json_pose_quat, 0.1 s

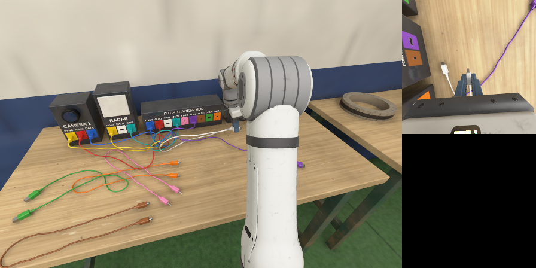R 613 -141 60, 0 -21 -98, -100 1 0, 11. Base. Head -12 38. Camera 8 133 530, 77 -16 -61, -20 -98 0
{"arm": {"position": [0.613, -0.141, 0.060], "rotation": [0.074, 0.701, -0.705, 0.074], "gripper": 0.011}, "base": [0.000, 0.000, 0.000], "head": [-0.202, 0.659]}

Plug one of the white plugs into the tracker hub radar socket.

{"arm": {"position": [0.606, -0.139, 0.060], "rotation": [0.077, 0.700, -0.707, 0.070], "gripper": 0.000}, "base": [0.000, 0.000, -0.001], "head": [-0.201, 0.659]}
